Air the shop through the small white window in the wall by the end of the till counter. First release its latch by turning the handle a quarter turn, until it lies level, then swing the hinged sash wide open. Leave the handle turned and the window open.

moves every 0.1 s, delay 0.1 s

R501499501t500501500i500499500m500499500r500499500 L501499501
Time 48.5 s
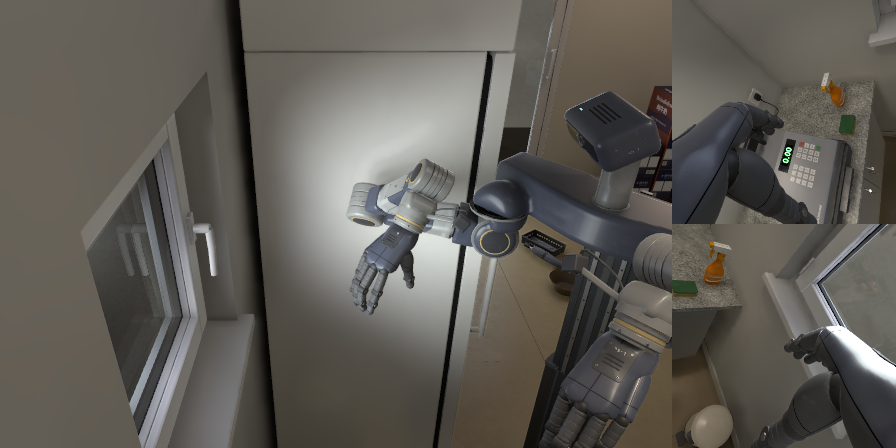C530 R524661459500600500422500437096t515488623i521606624m504606625r487607622l472604602e519652537 L570638361500600500577500564096t515512623i521394624m504394625r487393622l472396602e644641361

R495499501t500509501i500491501m500491500r500491500l500493504e501499505
R485499501t500512501i500487501m500488500r500488500l500491505e504495512
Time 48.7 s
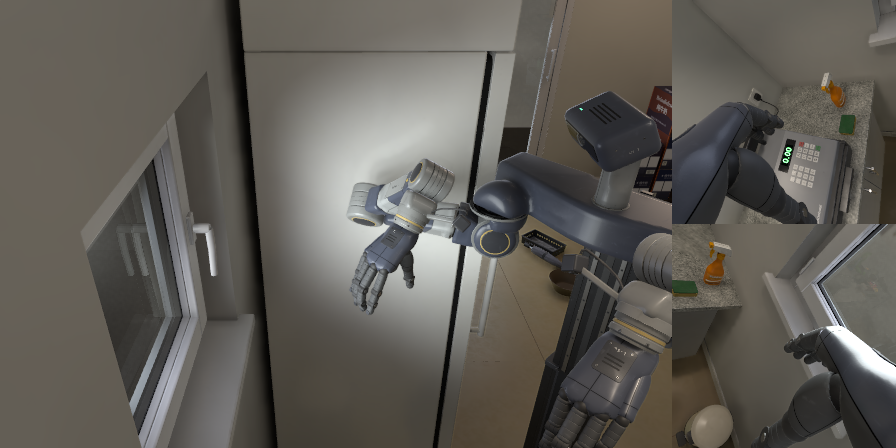C530 R524661459500600500423500437096t515489623i521604625m504605625r487606622l472604602e519652537 L570638361500600500577500564096t515512623i521394624m504394625r487393622l472396602e644641361

R475499503502499502500t500515501i500487501m500488500r500488500l501491504e507488516 L502500501
R467498504506497504500t500513500i500488500m500488500r500488500l501490504e505488511
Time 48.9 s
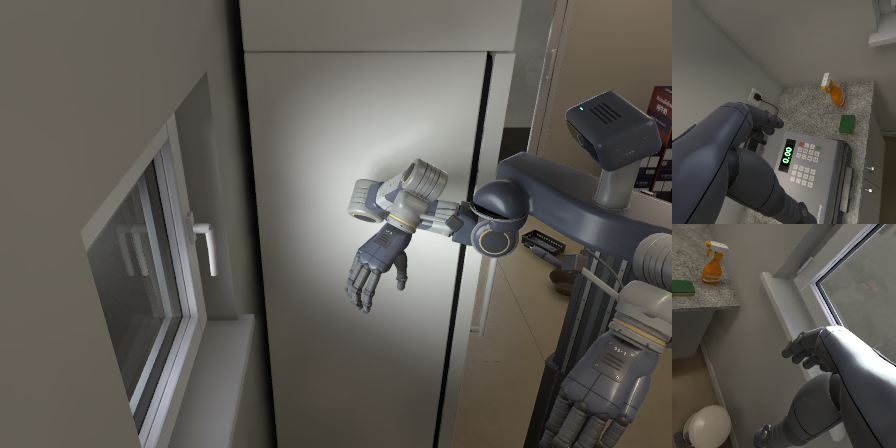C530 R519661459500600501423500437082t515498624i521594625m504596625r488596622l472597606e520651539 L570638361500600500577500564096t515512623i521394624m504394625r487393622l472396602e644641361

R464497505509495507500t500512500i500489500m500488500r500488500l500492502e501493500
R463497505511494508500t500513500i500490500m500488500r500488500l500487501e497500492
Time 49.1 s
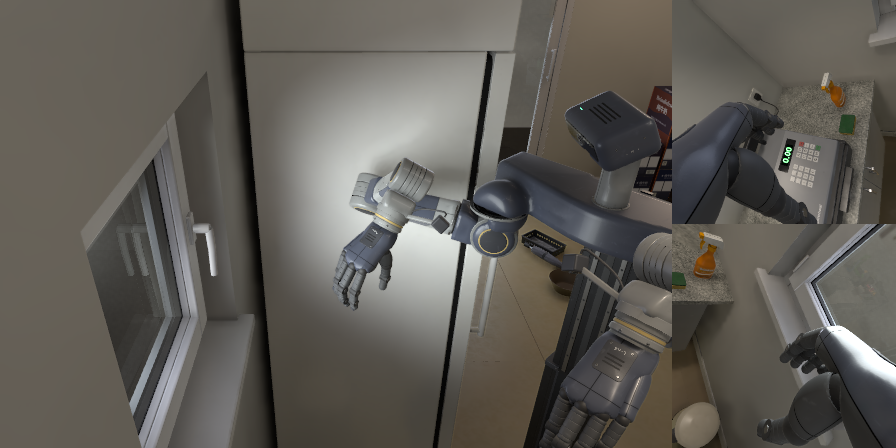C530 R511660461496600506425501434066t515507624i521586626m504589625r488589622l473591608e522648542 L570638362500600500577500564096t515512623i521394624m504394625r487393622l472396602e644641361

R463496506512493509500t500512500i500489500m500488500r500488500l500488500e497499491
R463496507513493509500t500503500i500498500m500499500r500494500l500494500e497499491
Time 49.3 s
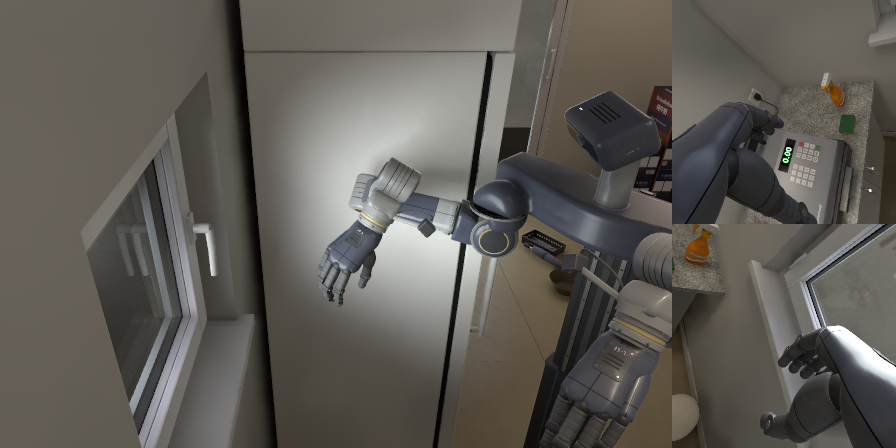C530 R503660462490598515428503431051t515515625i521580626m504581625r488581622l473582609e521648541 L570638361500600500577500564096t515512623i521394624m504394625r487393622l472396602e644641361

R463495509513493509500t501516497i500491498m500496499r500495500l500495500e497500492
R463496510512493509500t500499500i500498500m500498500r500497500l500497500e498500494
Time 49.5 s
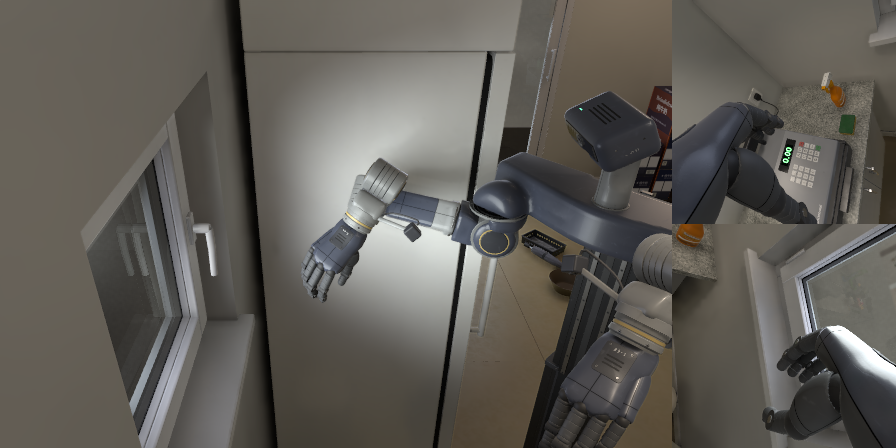C530 R494659464483596524431506428045t515518624i521577626m504579625r488576622l472578609e521648539 L570638361500600500577500564096t515512623i521394624m504394625r487393622l472396602e644641361

R463496512512493510500t501513497i500490498m500493499e499499496
R464496512513493510500t499496501i500500501m500497500e498501494
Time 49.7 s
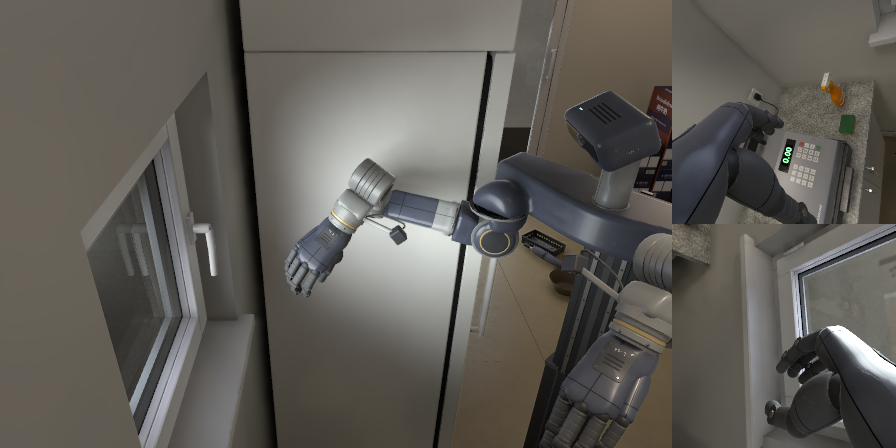C530 R485658467476592532435509425036t515523624i521573625m504576625r488574622l472576609e520647538 L570638361500600500577500564096t515512623i521394624m504394625r487393622l472396602e644641361

R465496511513493509500t500508499i500496500m500498500
R465497511512493509500t499494502i500504501e499500496
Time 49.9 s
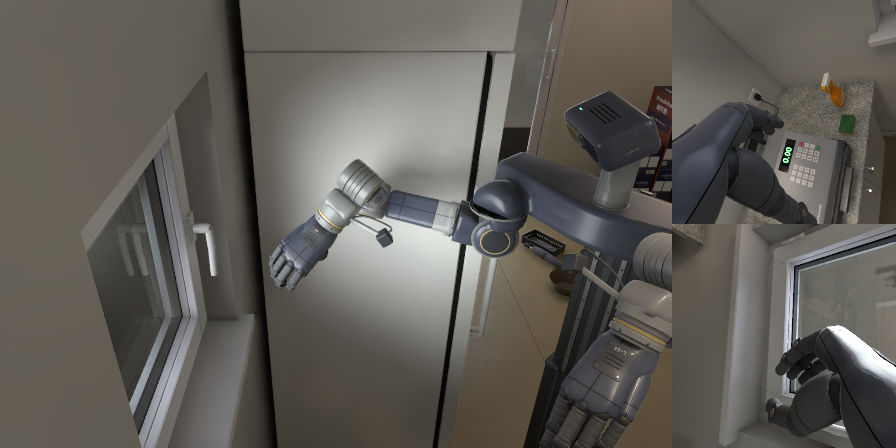C530 R477657470468586539438512422031t515526623i521570625m504573625r488574622l472576609e520647537 L570638362500600500577500564096t515512623i521394624m504394625r487393622l472396602e644641361

R467497512512493509500t500495501
R469498512513493509500
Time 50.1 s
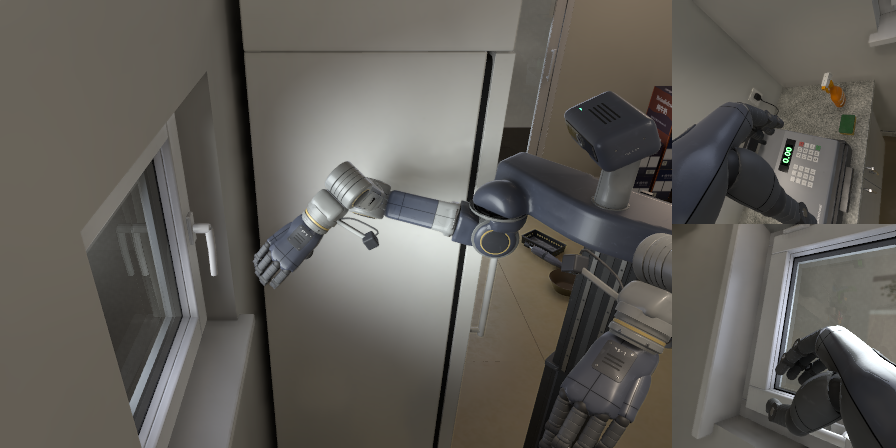C530 R468656473460580545441516421032t515525624i521571625m504573625r488574622l472576609e520647536 L570638361500600500577500564096t515512623i521394624m504394625r487393622l472396602e644641361

R471498513513493509500i500501500
R473500513512493509500e499503499
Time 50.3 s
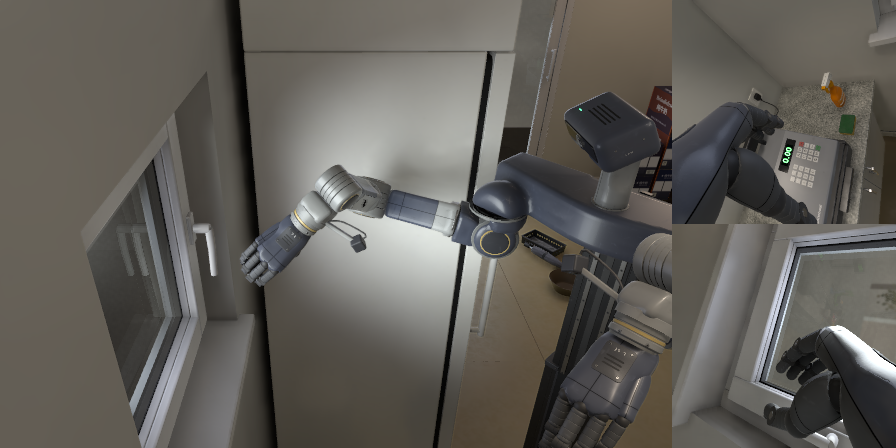C530 R461656475453573551444520419037t515521625i521573625m504573625r488574622l472576609e520647536 L570638361500600500577500564096t515512623i521394624m504394625r487393622l472396602e644641361

R476501512512493509500e499505500
R479502511512493509500
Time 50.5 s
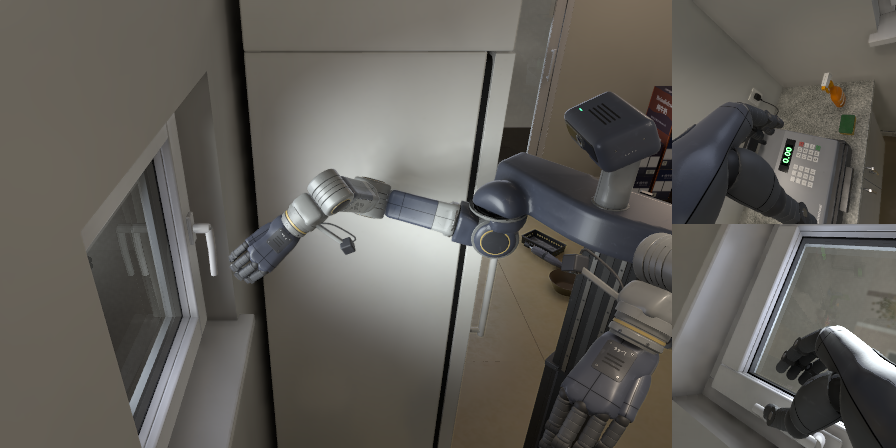C530 R455656478446564554447525419037t515521625i521573625m504573625r488574622l472576609e520647537 L570638361500600500577500564096t515512623i521394624m504394625r487393622l472396602e644641361

R484503509511493508500
R489503507509494507500
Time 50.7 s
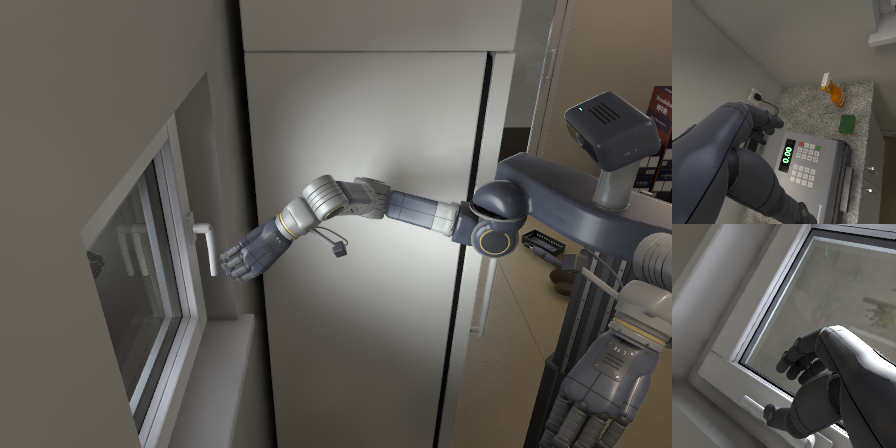C530 R450656481440556557450529419037t515521625i521573625m504573625r488574622l472576609e520648537 L570638361500600500577500564096t515512623i521394624m504394625r487393622l472396602e644641361

R493502506506496505500
R495502506503498503500
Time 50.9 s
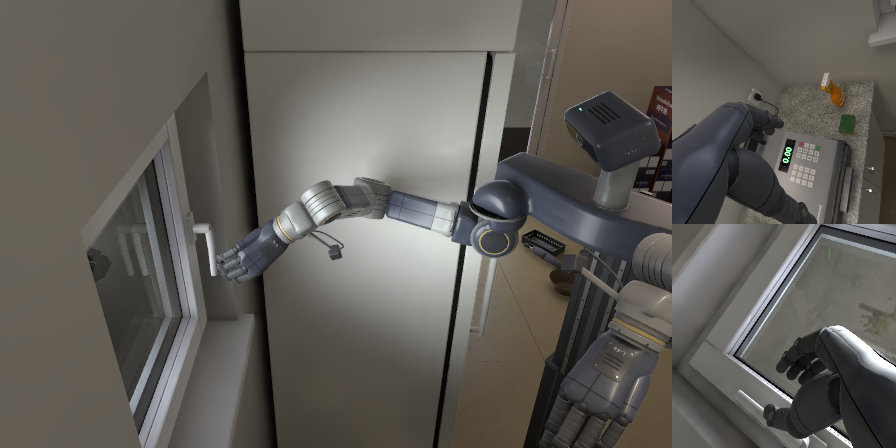C530 R447656482435549558452532418037t515521625i521573625m504573625r488574622l472576609e521649539 L570638361500600500577500564096t515512623i521394624m504394625r487393622l472396602e644641361

R497501504
hold
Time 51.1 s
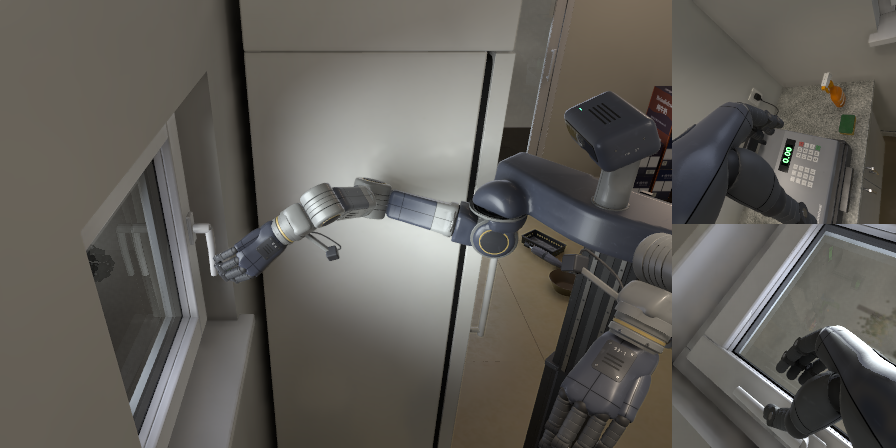C530 R446657483434547558452533419037t515521625i521573625m504573625r488574622l472576609e521649540 L570638361500600500577500564096t515512623i521394624m504394625r487393622l472396602e644641361

R501500500500500500500
hold
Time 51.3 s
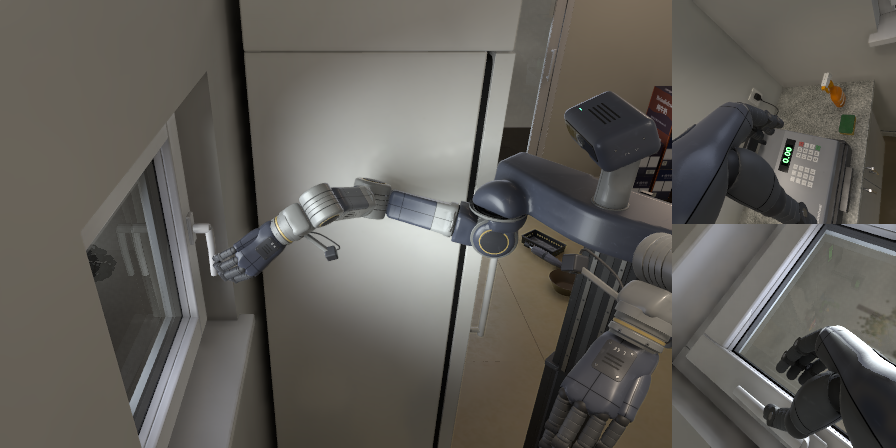C530 R445657483434547558452533419037t515521625i521573625m504573625r488574622l472576609e521650540 L570638361500600500577500564096t515512623i521394624m504394625r487393622l472396602e644641361

hold
hold
hold
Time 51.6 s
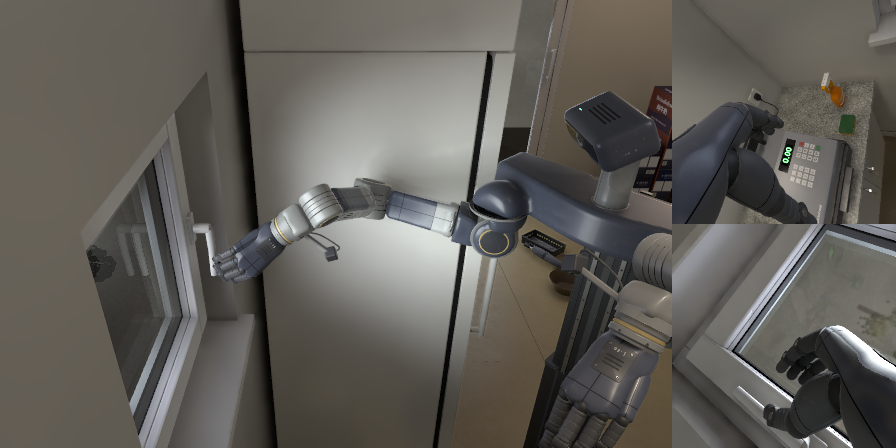C530 R445657483434547558452533419037t515521625i521573625m504573625r488574622l472576609e521650540 L570638361500600500577500564096t515512623i521394624m504394625r487393622l472396602e644641361

R503498501
R504498501
R503498501
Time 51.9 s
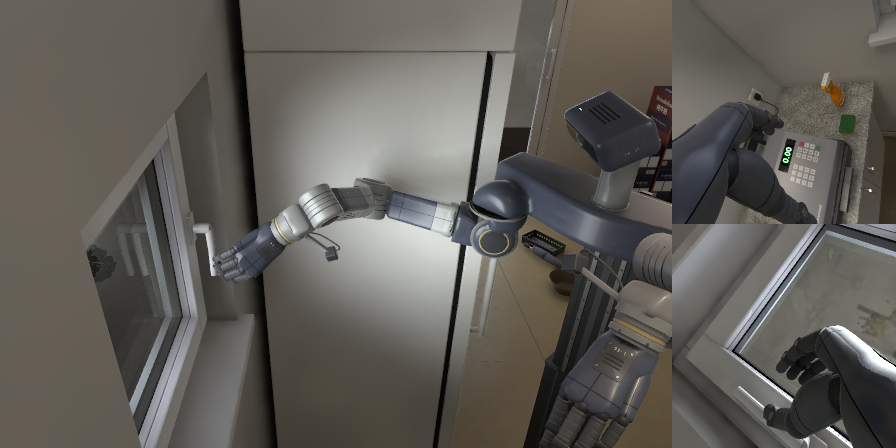C530 R446657483434547558452533419037t515521625i521573625m504573625r488574622l472576609e521650540 L570638361500600500577500564096t515512623i521394624m504394625r487393622l472396602e644641361

hold
hold
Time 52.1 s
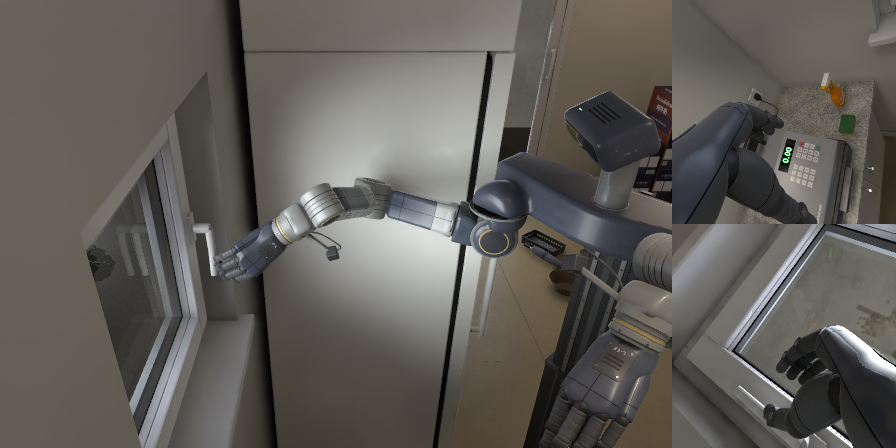C530 R446657484434547558452533419037t515521625i521573625m504573625r488574622l472576609e521649540 L570638361500600500577500564096t515512623i521394624m504394625r487393622l472396602e644641361

hold
Re496514492
Re493529485
